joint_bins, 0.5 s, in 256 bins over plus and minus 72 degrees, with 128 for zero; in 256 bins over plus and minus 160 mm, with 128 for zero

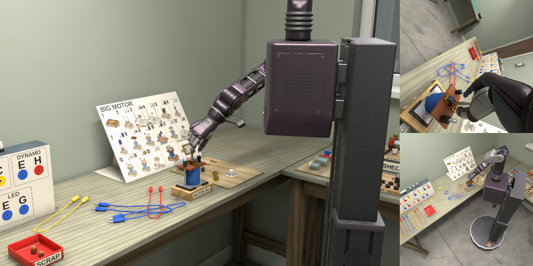R joints 81 95 -118 136 32 -25 3, 348 -272 158, 37 -22 -90, 52 85 1, 12, tips 12 22 104, 13 57 105, 6 36 59, -8 34 54, -18 33 48. Torso joints 751. Base. Camera 84 1118 599, 17 -95 -26, -98 -18 0

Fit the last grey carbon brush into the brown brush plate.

127 131 132 129 137 127 120 38 128 128 128 128 128 128 128 129 129 128 128 129 129 127 129 128 128 128 128
